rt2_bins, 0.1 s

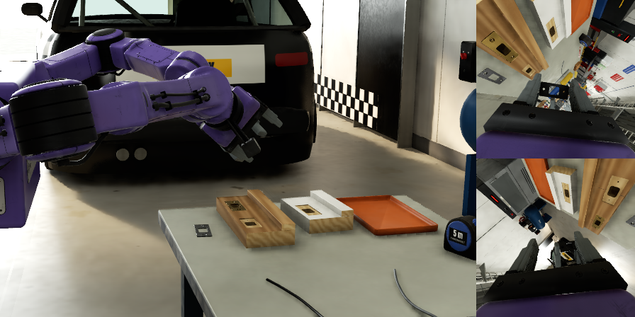R 534 -94 1038, 58 67 -47, -64 0 -77, 71. L 532 6 1007, 48 -67 -56, 59 -23 78, 56. Camera 267 -1461 1316, 16 96 -22, 99 -16 1

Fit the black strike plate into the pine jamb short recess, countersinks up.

0 130 135 127 128 129 127 62 132 126 131 119 131 130 131
